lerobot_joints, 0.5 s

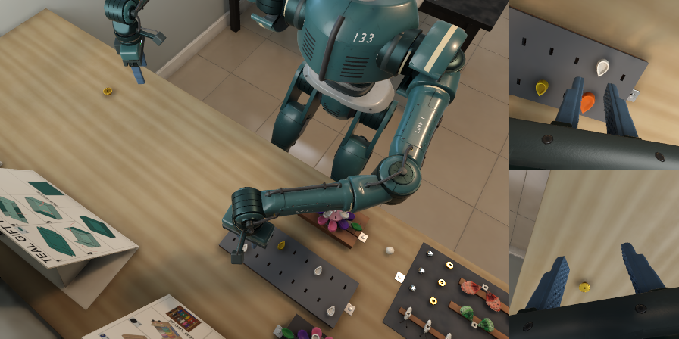R joints 102 91 -98 106 -90 93 -115, 360 -480 157, 1 -1 -100, 77 64 0, 62. L joints 82 13 -86 61 83 -88 -124, 570 72 85, -1 0 -100, 15 -99 0, 25. Torso joints 371. Base. Camera 806 255 962, -40 -29 -87, -59 81 1
{"right_j1.pos": 102.0, "right_j2.pos": 91.1, "right_j3.pos": -98.3, "right_j4.pos": 106.4, "right_j5.pos": -89.6, "right_j6.pos": 93.2, "right_j7.pos": -114.7, "right_grip.pos": 56, "left_j1.pos": 82.2, "left_j2.pos": 13.0, "left_j3.pos": -86.1, "left_j4.pos": 60.6, "left_j5.pos": 82.7, "left_j6.pos": -88.2, "left_j7.pos": -124.2, "left_grip.pos": 23, "t1.pos": 370.8, "forward.pos": 0.0, "left.pos": 0.0, "turn_left.pos": 0.0}

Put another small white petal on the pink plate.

{"right_j1.pos": 102.2, "right_j2.pos": 91.1, "right_j3.pos": -98.2, "right_j4.pos": 106.4, "right_j5.pos": -89.5, "right_j6.pos": 93.3, "right_j7.pos": -114.7, "right_grip.pos": 56, "left_j1.pos": 80.1, "left_j2.pos": 7.6, "left_j3.pos": -87.5, "left_j4.pos": 50.0, "left_j5.pos": 81.5, "left_j6.pos": -84.2, "left_j7.pos": -136.9, "left_grip.pos": 23, "t1.pos": 369.9, "forward.pos": -0.1, "left.pos": -0.1, "turn_left.pos": 0.0}
